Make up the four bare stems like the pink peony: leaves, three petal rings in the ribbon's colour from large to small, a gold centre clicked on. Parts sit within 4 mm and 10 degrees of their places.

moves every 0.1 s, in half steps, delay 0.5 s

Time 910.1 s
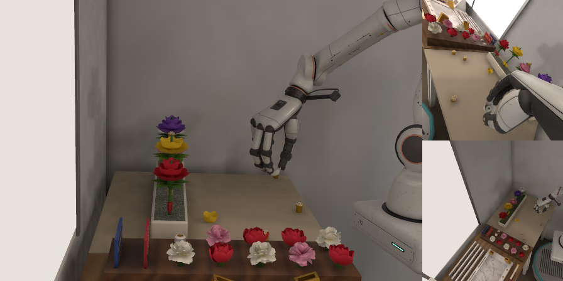C515 R547613638501600500417501444032t521539677i534592678m509593678r486558587l469557579e638497601

R426444538502536502500
R420450540502534502500
R414460540502534502500
R412470538502534502500
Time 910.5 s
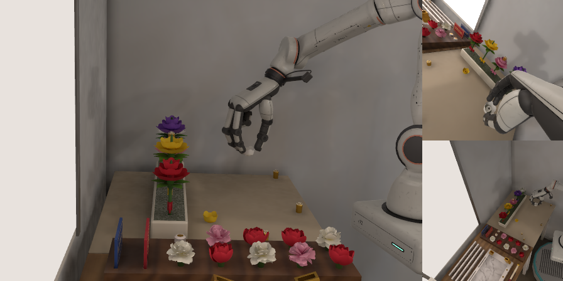C515 R529601646502600499405501468032t521539677i534592678m509593678r486558587l469557579e634498604

R406476539504534504500
R404484537504534504500
R406490535502532502500
R415494530502526502500
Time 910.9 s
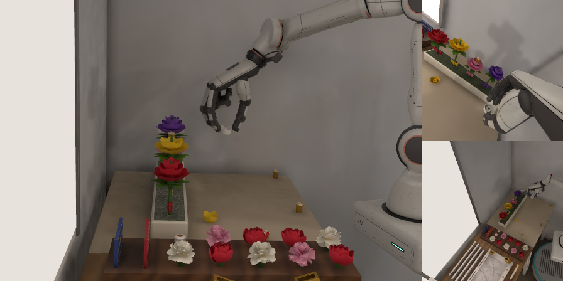C515 R512590654502600499400502494032t521539677i534592678m509593678r486558587l469557579e628498608

R427498526504520504500
R451502516504514504500
R473504511502508502500
R490504504
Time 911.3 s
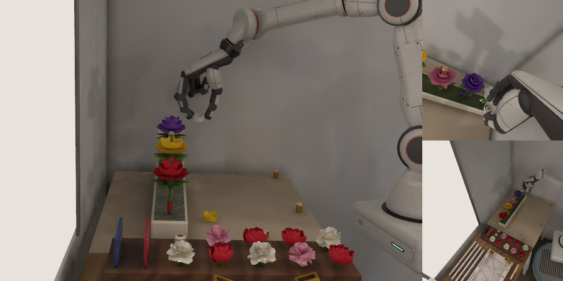C515 R491584663502600499402502520032t521539677i534592678m509593678r486558587l469557579e614502614

hold
hold
hold
R502498500
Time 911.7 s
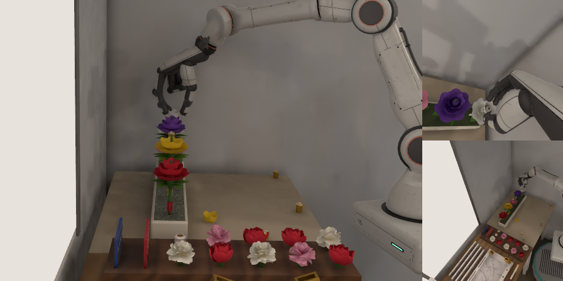C515 R475584668501600499407501536032t521539677i534592678m509593678r486558587l469557579e601507618

R502498500500500502500
R504504500502500504500
R506510500502500508500
R506512500
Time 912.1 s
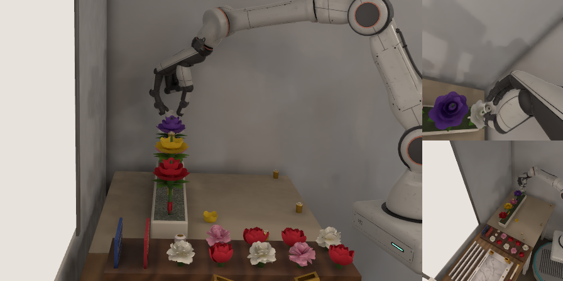C515 R474584669501600500407501537032t521539677i534592678m509593678r486558587l469557579e600508619

R504512500
R502514498
R500518498
R500518500m499499500r500501499l501500499
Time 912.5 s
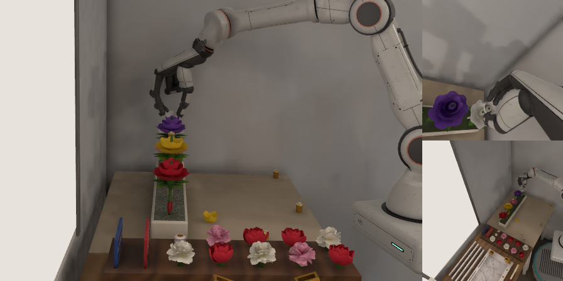C515 R474585669499600501407499537032t521539677i534592678m509593678r486558587l469557579e601508619

R502514500
R502510500
R502506500
R500502500
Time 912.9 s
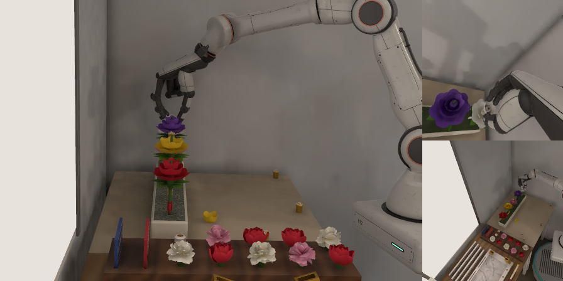C515 R474589669497600501407497537032t521539677i534592678m509593678r486558587l469557579e602507618

Rt500504499
R502500500t500501500i500499500m500499500
Rt500499500i500501500m500501500
Rt500499500i500502500m500502500
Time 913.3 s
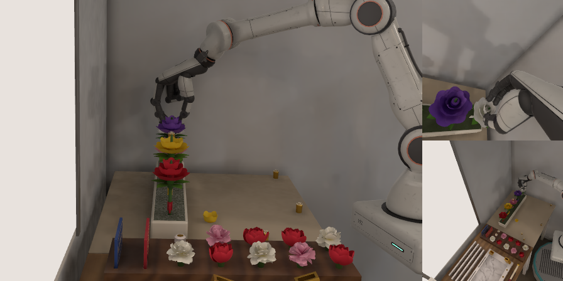C515 R474592669497600501407497537032t521539677i534592678m508593678r486559586l470557578e601507618

Rt500498500i500502500m500503500
Rt500498500i500503500m500503500
Rt500494500i500507500m500507500r500500501l500500501
Rt500491500i500509500m500509500r500500503l500499502
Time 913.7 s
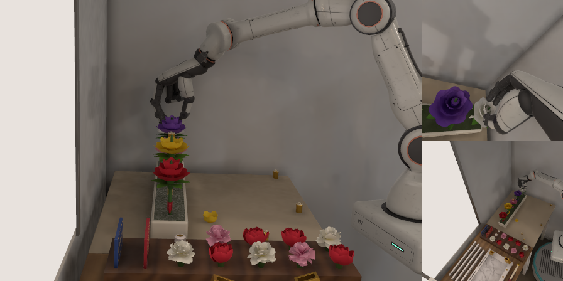C515 R474592669497600501407497537033t521538677i534592679m508593678r486559586l470557578e601507619

Rt500494500i500506500m500508500r500498504
Rt500499500m500502500r500498504l500500502
Rr500500503l500500502
Rr500500503l501500502
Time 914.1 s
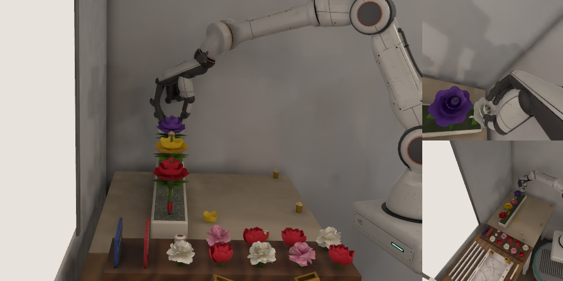C515 R474592669497600501407497537038t521536677i534595678m508596678r486559586l470557578e601507619

Rt500501500l501500502
Rr500500502l501500502
hold
Rl500499502
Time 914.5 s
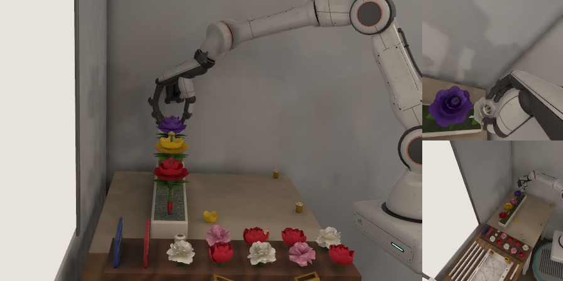C515 R474592669497600501407497537052t521530677i534602679m508603678r486557591l469557581e601507619

hold
hold
R504496498
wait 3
R502486500
R504472498
R506454490500504500500
